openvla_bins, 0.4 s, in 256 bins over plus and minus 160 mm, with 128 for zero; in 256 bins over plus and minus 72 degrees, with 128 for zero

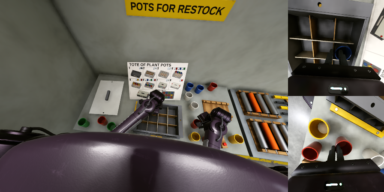R 375 202 677, 0 51 86, -38 -80 47, 5. L 70 107 728, 0 48 87, 13 -87 48, 18. Base. Camera 752, 0 -50 -86

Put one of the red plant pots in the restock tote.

128 125 123 128 128 128 0 127 124 123 128 128 128 42 128 128 128
